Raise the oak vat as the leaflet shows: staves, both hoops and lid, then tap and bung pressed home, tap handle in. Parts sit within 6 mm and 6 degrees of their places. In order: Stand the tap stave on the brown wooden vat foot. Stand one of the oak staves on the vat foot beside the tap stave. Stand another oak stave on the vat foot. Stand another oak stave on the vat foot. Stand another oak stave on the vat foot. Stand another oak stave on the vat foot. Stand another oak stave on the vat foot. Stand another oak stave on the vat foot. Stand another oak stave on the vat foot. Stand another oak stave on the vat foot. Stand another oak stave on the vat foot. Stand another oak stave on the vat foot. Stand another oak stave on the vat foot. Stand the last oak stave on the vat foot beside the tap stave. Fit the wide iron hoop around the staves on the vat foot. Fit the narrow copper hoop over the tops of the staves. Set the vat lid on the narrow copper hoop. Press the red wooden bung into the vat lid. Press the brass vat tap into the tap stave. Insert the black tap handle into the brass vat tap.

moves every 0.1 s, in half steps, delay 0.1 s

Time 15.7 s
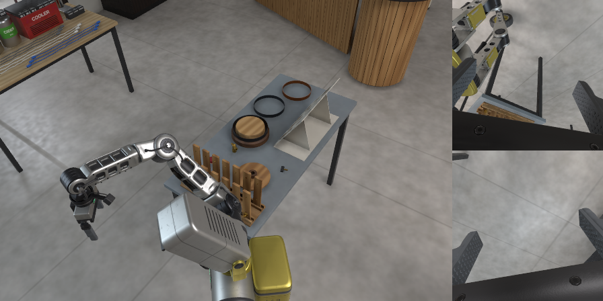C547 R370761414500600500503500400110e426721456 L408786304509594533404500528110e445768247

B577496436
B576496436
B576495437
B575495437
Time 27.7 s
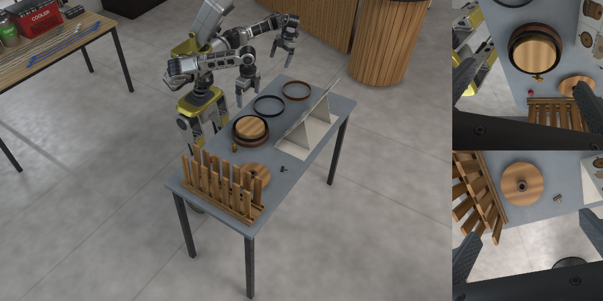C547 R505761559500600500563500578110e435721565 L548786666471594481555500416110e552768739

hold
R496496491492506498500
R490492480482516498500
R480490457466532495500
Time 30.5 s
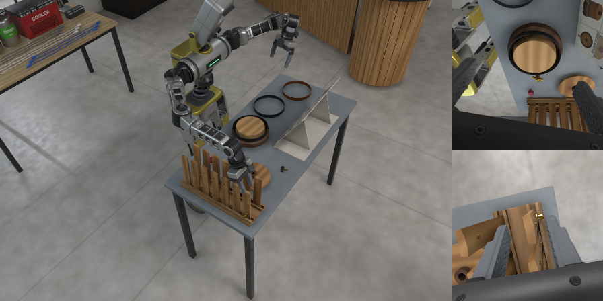C547 R501821483526594478441497420041e433767544 L548786666471594481555500417110e552768739

hold
R498522500498500500497
R496544499498500500487
R496552497
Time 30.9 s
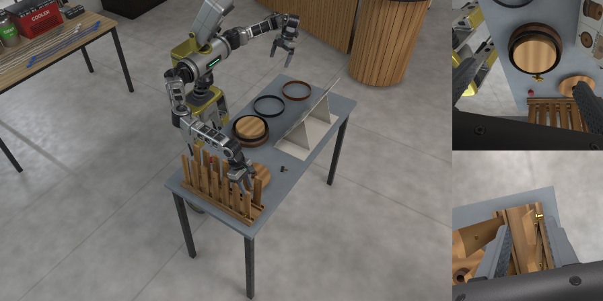C547 R501825483526594477441496419028e433769544 L548786666471594481555500416110e552768739

R500544498500498500496
R502528500
R500514500500500500476
hold
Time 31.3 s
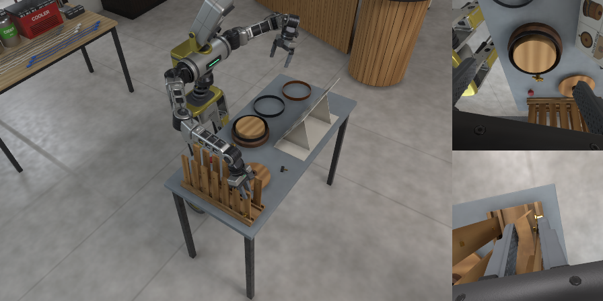C547 R501832483526594477442496419012e433772544 L548786666471594481555500417110e552768739

hold
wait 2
R500492500
R500478500500498500500
R503450505498490500500
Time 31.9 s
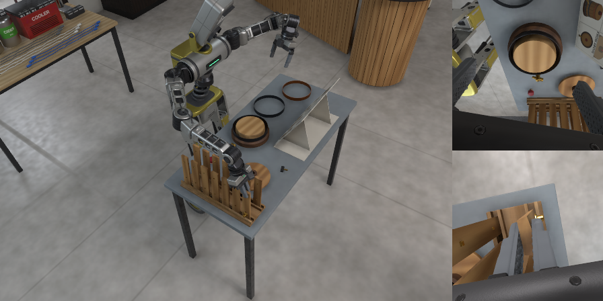C547 R501830483526594477442496419011e433772544 L548786666471594481555500416110e552768739

R506426511494476499500e480464498
R510404522490452498500e474458497
R511392535488430498500e467460500
R510388543486420499500e471464502
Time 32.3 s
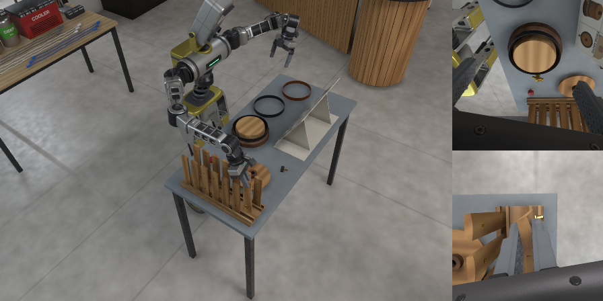C547 R502814487532592480464492407011e429766543 L548786666471594481555500416110e552768739

R507390548484418501500e479462504
R501394557483418503500
R495400566483418505500
R488414581484418509500
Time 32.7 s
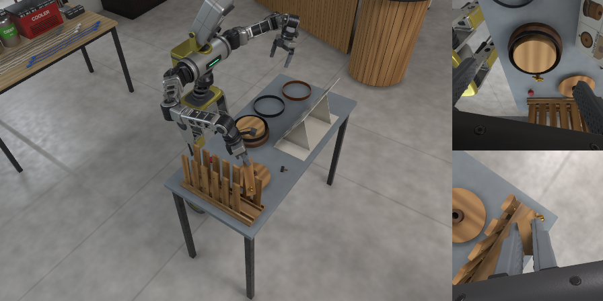C547 R503788500540591493531479407011e423756544 L548786666471594481555500417110e552768739

R479434594484420511500
R474462607483420513500
R471490614485420513500
R476512618487420516500
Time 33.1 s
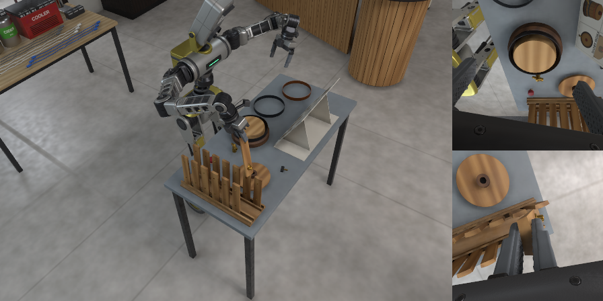C547 R498779522533594503579474445011e417753545 L548786666471594481555500416110e552768739

R483528617486420518500e492498500
R489538616488420520500
R493540617489420522500
R495544615489420522500
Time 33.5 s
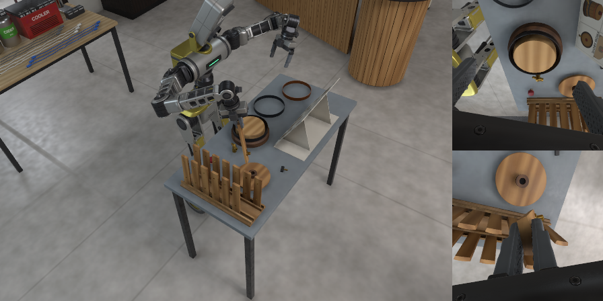C547 R495784544518598508598482494011e416753545 L548786666471594481555500416110e552768739

R497544614491422523500
R496542611493422523500
R494540611495422524500e567492511
R494538611498422522500e572490517
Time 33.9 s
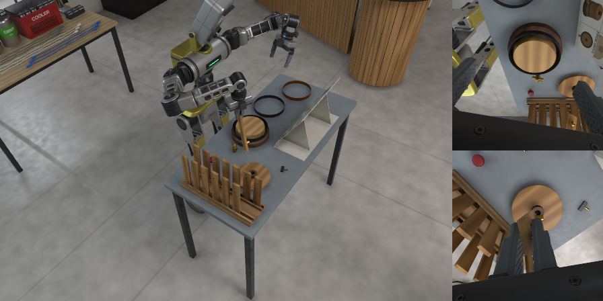C547 R494794568497600506586500551011e426753545 L548786666471594481555500416110e552768739

R492536611498422522500
R488534610500420522500
R488528610502420521500e586488540
R486526609504420519500e585478552
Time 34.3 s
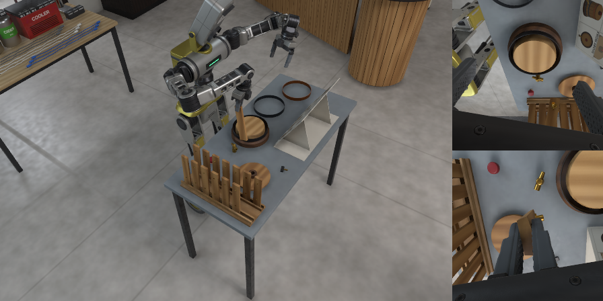C547 R492802595477597496534512593011e448751552 L548786666471594481555500416110e552768739

R484524611505422517500e588488559
R484522611507422518500e591504565
R484522609509420516500e589516573
R486522611511420515500e584518580
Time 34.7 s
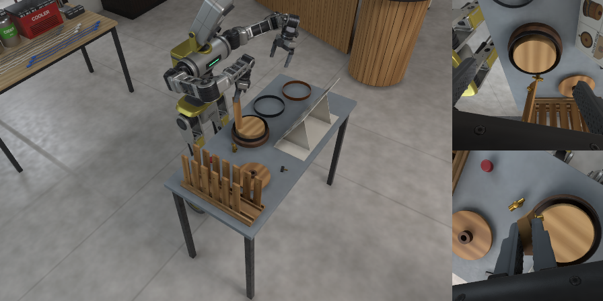C547 R490806616471594485481510598011e463749562 L548786666471594481555500416110e552768739

R488524608512422513500
R500526590511428508500
R514528564511440506500
R521522527507466504500
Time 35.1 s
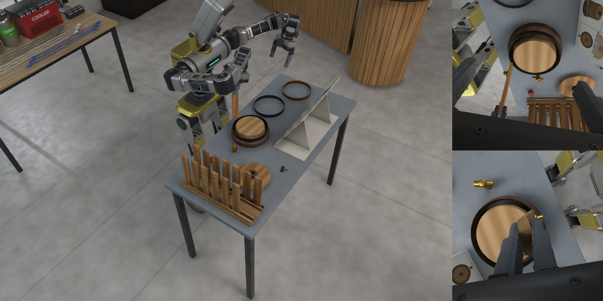C547 R489812637474594476431499573011e480754580 L548786666471594481555500416110e552768739

R519514498
R510506490
hold
hold
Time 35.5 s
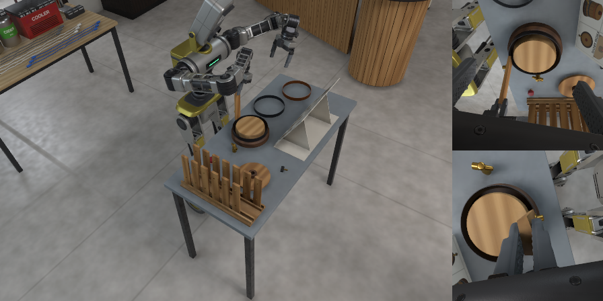C547 R492815638475594476425497566011e482758583 L548786666471594481555500416110e552768739

hold
R502506498
R504516499
R504526501
R502534500
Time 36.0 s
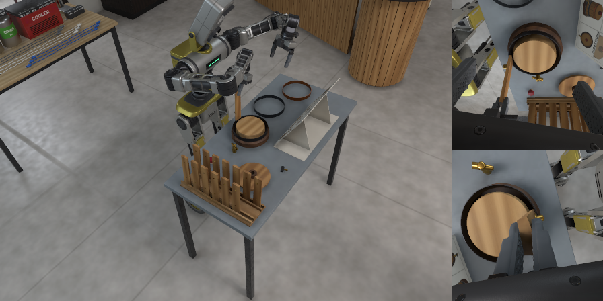C547 R492817638475594476425497566011e483759583 L548786666471594481555500417110e552768740

R500536500
R500532500
R500522500
R500512500
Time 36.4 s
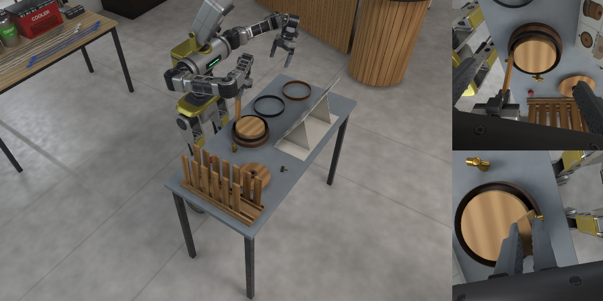C547 R492824638475594476425497566011e483763583 L548786666471594481555500417110e552768740

hold
R500502500
hold
hold
R500502500500500500510
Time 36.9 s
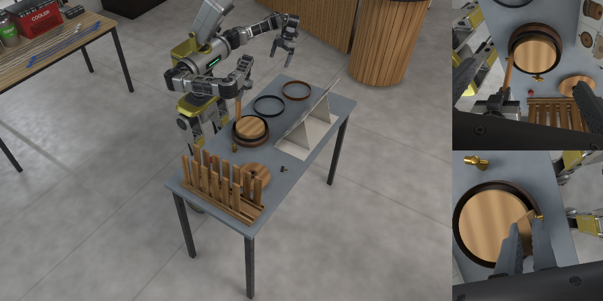C547 R492825638475594476425497566011e483763583 L548786666471594481555500416110e552768740

R500502500500500500504
hold
hold
R500496498
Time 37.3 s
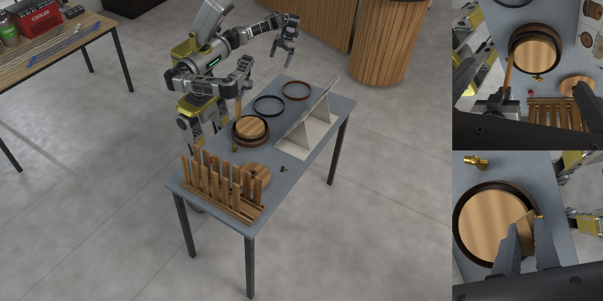C547 R492825638475594476425497566015e483763583 L548786666471594481555500417110e552768740

R500490498
R500480500
R500466500e496478499
R502454500e494470499
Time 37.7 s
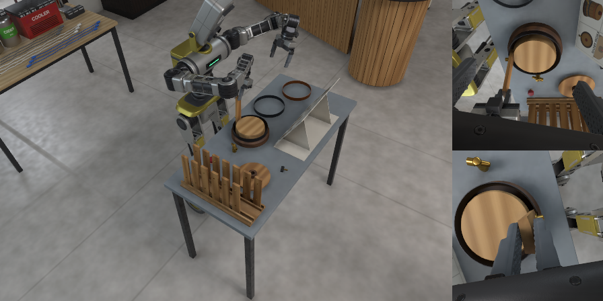C547 R492822638475594476425497566015e483762583 L548786666471594481555500417110e552768740

R502444498e492466498
R506442473499508496500
R514446429495522487500e454450446
R519462394492532480505e431440427
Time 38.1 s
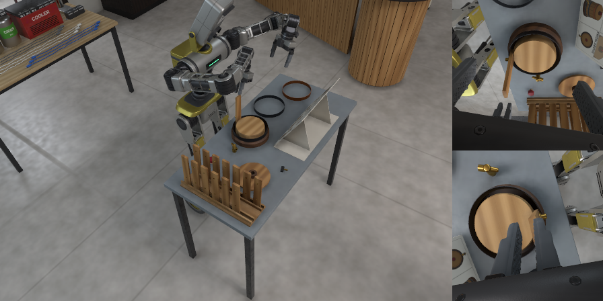C547 R494809631478595476430501571015e477752577 L548786666471594481555500417110e552768739

R521482376491536476500e421460419
R522496370493536476504e418488420
R522504370494536478500
R522506370494536478504
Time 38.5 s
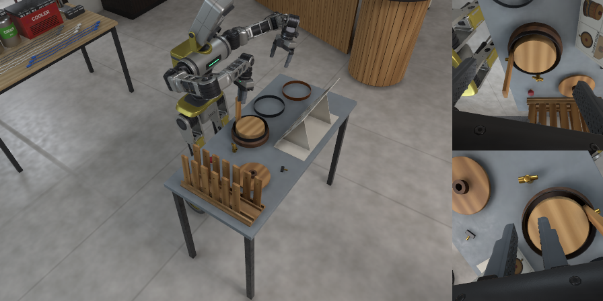C547 R498807607487596476450514585025e464747564 L548786666471594481555500417110e552768739

R522508370495538476500
R523508368495538476505
R522508370497536477500
R524508370498536477504e437516469
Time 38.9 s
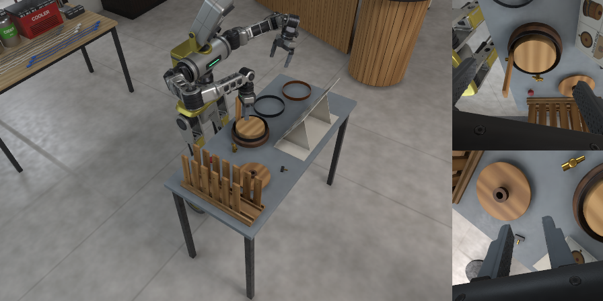C547 R502808578496597475479523595034e447751552 L548786666471594481555500417110e552768739

R524508370498536477500e444514476
R525508368499536475504
R525508368501538476500
R525508368503538476500
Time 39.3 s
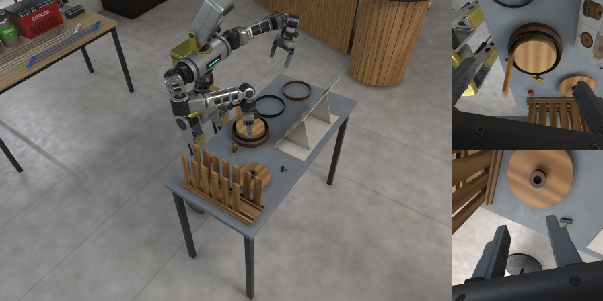C547 R507810547507597475513524596042e433756546 L548786666471594481555500417110e552768739

R524508370503536476500
R524512370505536476500
R524516370505536476500
R522522380505534476500
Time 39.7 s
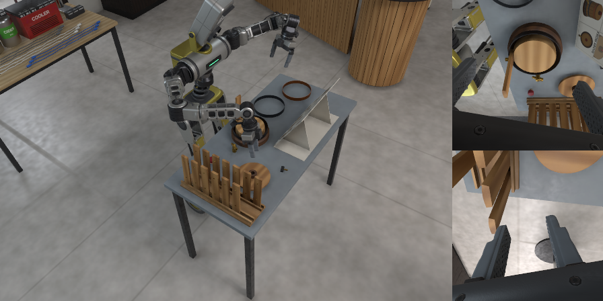C547 R511812522515596475539517590042e431760544 L548786666471594481555500417110e552768739

R521532398504530478500
R514538429503522484500
R509534465502514490500
R506524491501506494500
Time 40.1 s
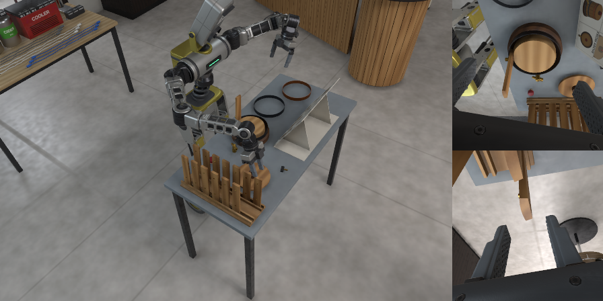C547 R514819502523594475558508581042e435766545 L548786666471594481555500417110e552768739

hold
hold
R502500500
hold
hold
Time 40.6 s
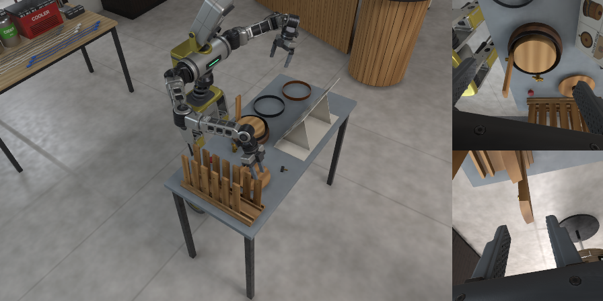C547 R514821502524594475559507580042e435767544 L548786666471594481555500417110e552768739

hold
R500522500500500500497
R500544500500500502487
R498550498
R498544498500500500496
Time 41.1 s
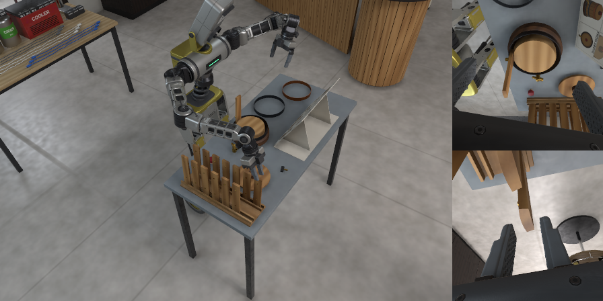C547 R514827502523594475559507580029e436770545 L548786666471594481555500416110e552768739

R498528498
R498514498500500500476
hold
hold
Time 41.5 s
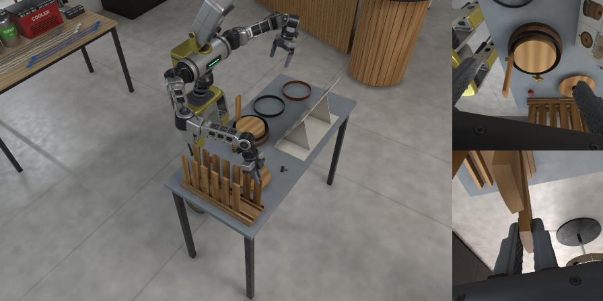C547 R514832501523594475559507580011e436772544 L548786666471594481555500416110e552768739

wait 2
R500492500
R500480500
R503454507500504498500
R506434520500510498500e496462501
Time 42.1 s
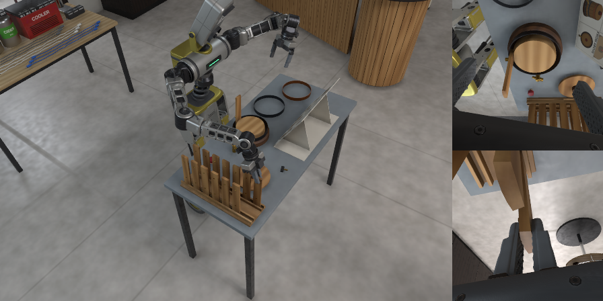C547 R514829502523594475559507580011e435770544 L548786666471594481555500417110e552768739

R516434554500528498500
R521450590500546498500
R518466612501556496500
R511474617501558496500
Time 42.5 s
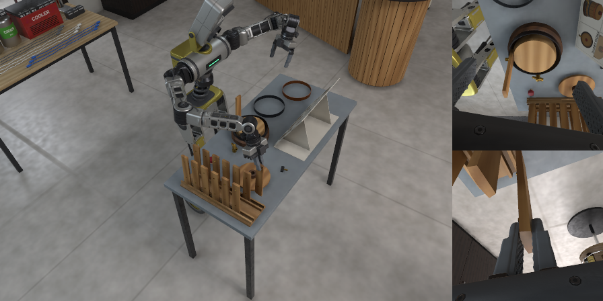C547 R517817516518593469577506563011e437762546 L548786666471594481555500417110e552768739

R503480619503558496500
R494486621503558496500
R484488621505556497500
R474488621504556499500
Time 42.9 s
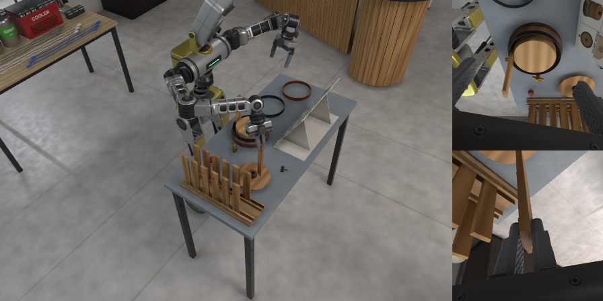C547 R518813538508593465595503530011e442758548 L548786666471594481555500416110e552768739

R467488622504556499500
R465492622502554498500
R465494622504554501500e543482527
R467494624504554501500e549464539
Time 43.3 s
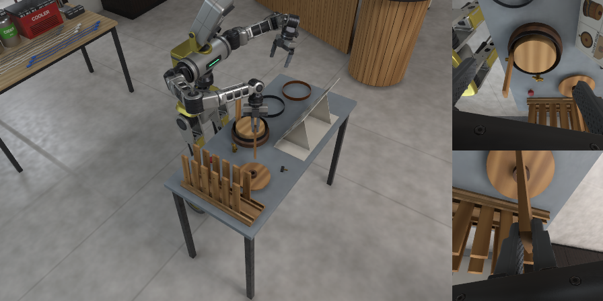C547 R512811564496594466600501490011e449755551 L548786666471594481555500416110e552768739

R472496627504554501500e554464546
R480498629504552501500
R488502628504552503500
R494502629502552502500
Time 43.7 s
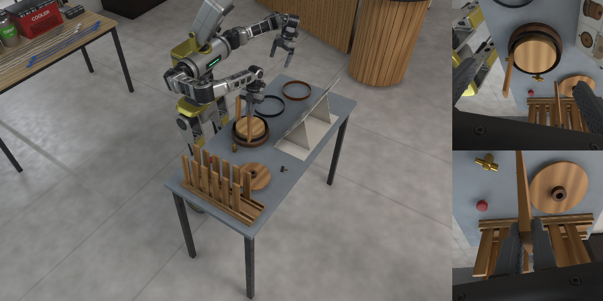C547 R506810594482594472586501449011e464749563 L548786666471594481555500416110e552768739

R501504629502550502500
R504506629502550500500
R504508629502550500500
R501508625500548502500
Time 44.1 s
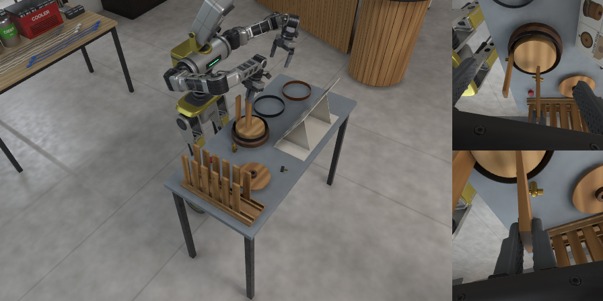C547 R506811618473594480565503424011e474750575 L548786666471594481555500416110e552768739

R486512607500538502500
R473514584500526500500
R470510547502514500500e507496518
R476506518
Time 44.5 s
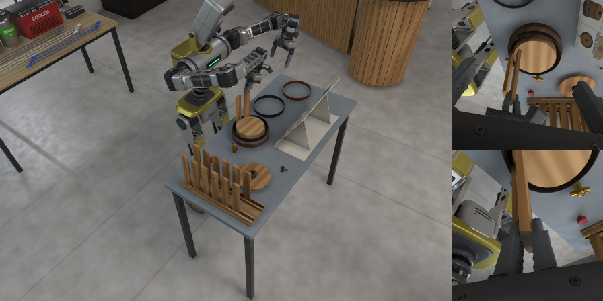C547 R504813642467594488541503409011e483751588 L548786666471594481555500416110e552768739

R487504504
hold
hold
hold
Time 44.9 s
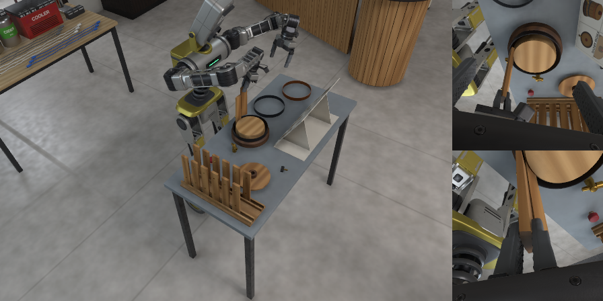C547 R500814644467594490539504408011e483750588 L548786666471594481555500416110e552768739

R496508497
R493518494
R493528496
R496534499
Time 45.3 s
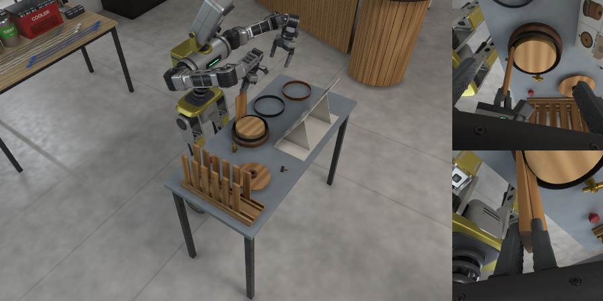C547 R499817643467594490539504408011e483751588 L548786666471594481555500416110e552768739

R500536500
R502532500
R500522500
R500514500
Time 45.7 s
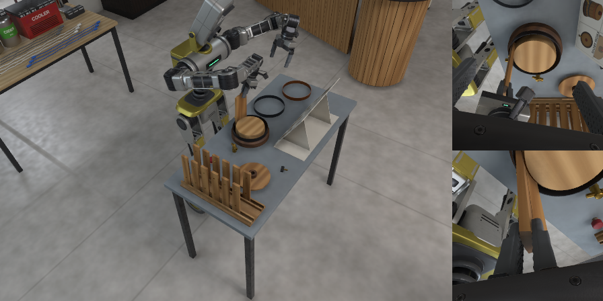C547 R499824643467594490539504408011e484755588 L548786666471594481555500417110e552768739

hold
hold
R500502500500500498510
R500502500500500498504
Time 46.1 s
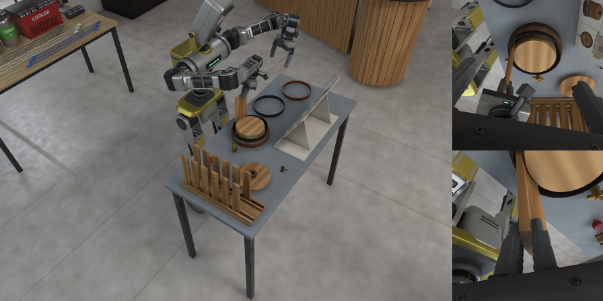C547 R499825643467594490539504408022e484755588 L548786666471594481555500416110e552768739

hold
R500494500
R500484500
R500472498
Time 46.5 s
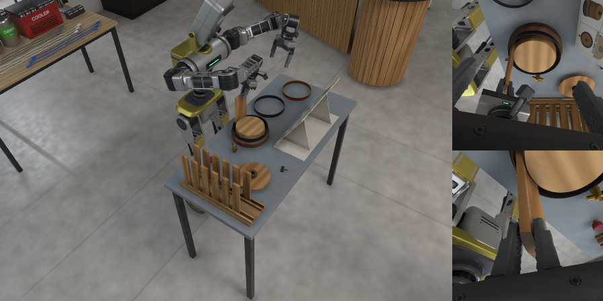C547 R499824643468594490539504408015e484755587 L548786666471594481555500417110e552768739

R500462498
R500450498
R502444492498502500500
R502444458496510497500
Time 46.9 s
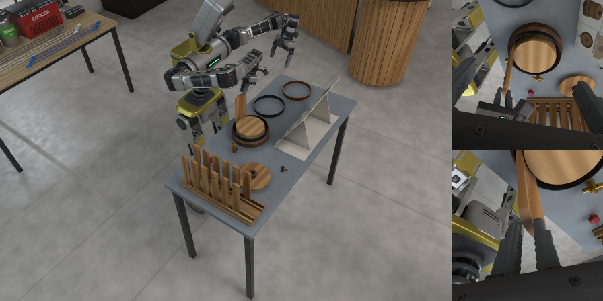C547 R499815643468594490539503408015e482751587 L548786666471594481555500417110e552768739

R502450417495520493505
R502468388494526491500
R503488376492526490505
R503500372492526490500
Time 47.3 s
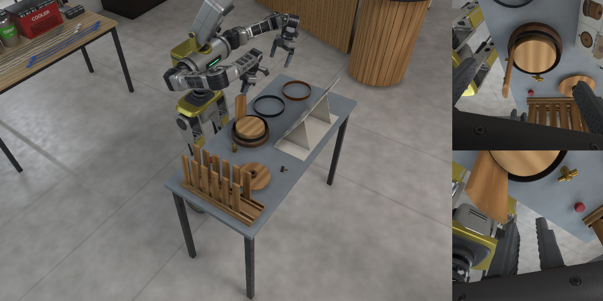C547 R500806624472595491525498403024e473745575 L548786666471594481555500416110e552768739

R503506372494526489505
R503508372494526489500
R503508372494528491504
R503508372496528491500e431508456
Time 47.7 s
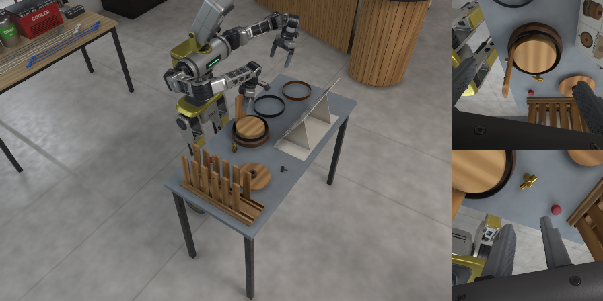C547 R500808593478597492502492400033e453747557 L548786666471594481555500417110e552768740

R503508372496526491505
R503508372494526489500
R503508372496528489503
R505508373496528489500
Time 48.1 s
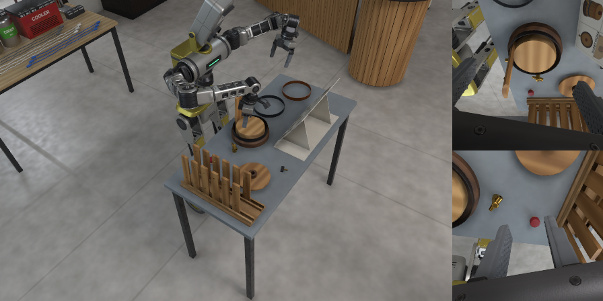C547 R501809569483598493483490402041e443749551 L548786666471594481555500417110e552768739

R505510373496528491500
R505510373496526491500
R503510372498526489500
R503514372498528489500
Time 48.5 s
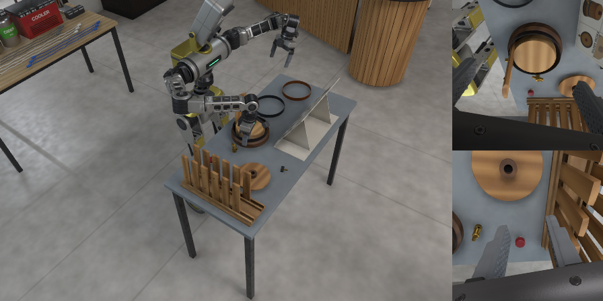C547 R501811541489599494463490408041e436753547 L548786666471594481555500417110e552768739

R505518376498528489500e511516498
R505530393498524491500
R505536413498520491500
R504536448499514496500
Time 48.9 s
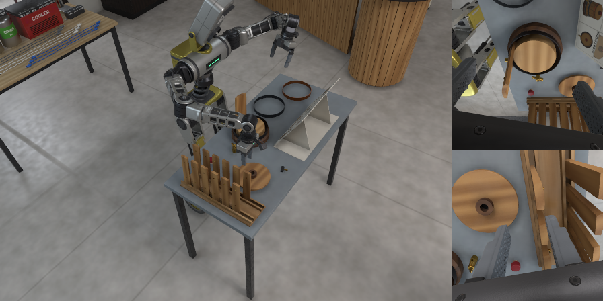C547 R501818514495600495444493418041e438759546 L548786666471594481555500416110e552768740

R504528480498508498500
R504516499498502498500
hold
hold
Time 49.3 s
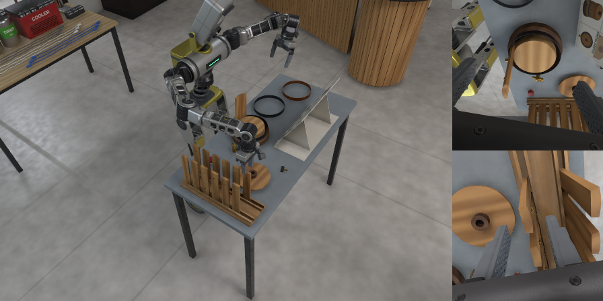C547 R501821511496600495441494420041e439761546 L548786666471594481555500417110e552768740

hold
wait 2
R502500502
hold
hold
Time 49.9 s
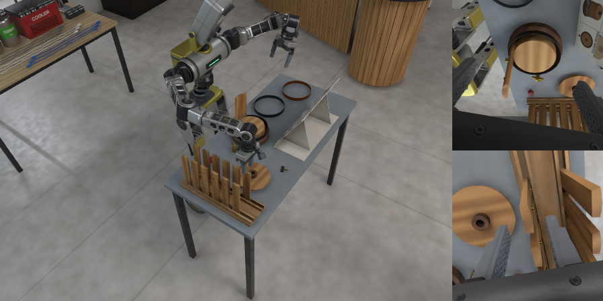C547 R501821512496600495441494420041e439761546 L548786666471594481555500417110e552768740

hold
R500522498500500500497
R500544498500498500487
R498552498
R498544498500500500496
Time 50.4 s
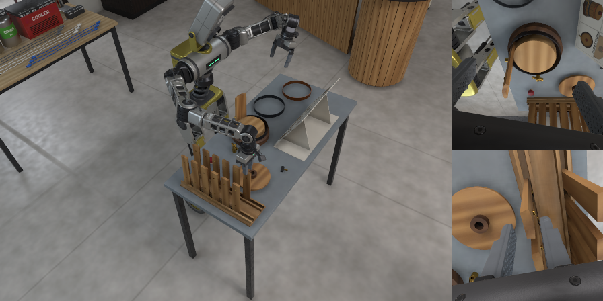C547 R502827512496600495442494419028e440764546 L548786666471594481555500416110e552768740

R498528498
R500514500498500500476
hold
R500502500500500500500
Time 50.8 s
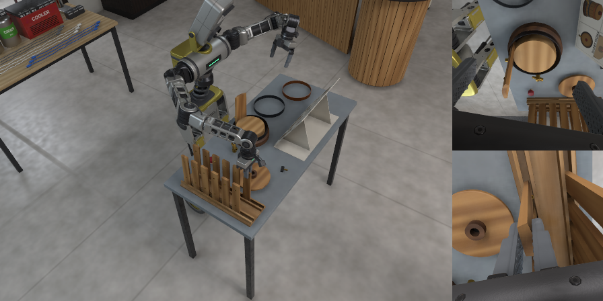C547 R501832511496600494441493419011e440766546 L548786666471594481555500416110e552768740

hold
hold
R500492500
R500478502500498500500
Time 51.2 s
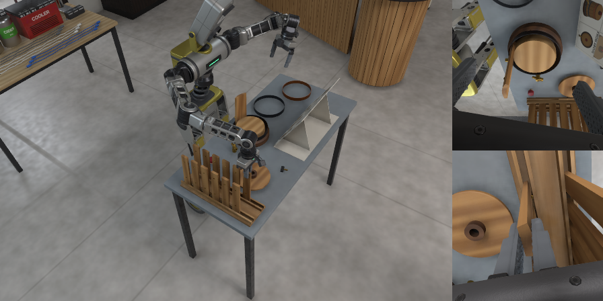C547 R501832511496600494441493419011e440766546 L548786666471594481555500416110e552768740

R503452507500488500500
R508436520500472500500
R518440553502446500500
R525456587500424502500
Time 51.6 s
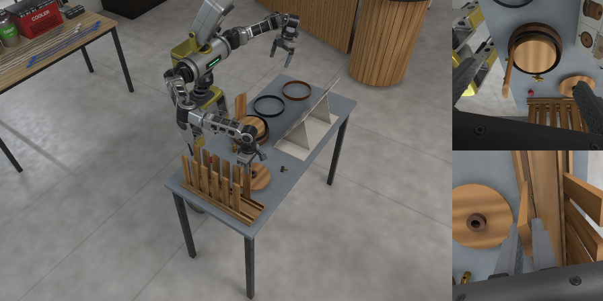C547 R502824513496600494450493414011e439762546 L548786666471594481555500417110e552768740

R528472606500412502500e491474502
R525484611500410502500e497478504
R524490613502410502500
R522492613502410502500
